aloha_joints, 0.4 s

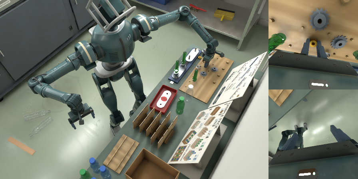R joints 66 87 -55 114 -87 100 -153, 356 -419 199, 0 0 -100, 0 -100 0, 110. L joints 78 87 -100 83 92 -68 16, 358 579 23, -1 0 -100, 34 -94 0, 24. Torso joints 430. Base. Camera 1089 -482 1350, -52 29 -80, 56 83 -6
[1.360, 1.517, -1.753, 1.445, 1.611, -1.188, 0.272, 0.22, 1.149, 1.517, -0.963, 1.997, -1.513, 1.749, -2.663, 1.00, 0.430, 0.000, 0.000, 0.000]

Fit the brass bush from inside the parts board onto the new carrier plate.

[1.395, 1.586, -1.706, 1.541, 1.583, -1.268, 0.304, 0.13, 1.149, 1.518, -0.963, 1.997, -1.513, 1.748, -2.663, 1.00, 0.430, 0.000, 0.000, 0.000]
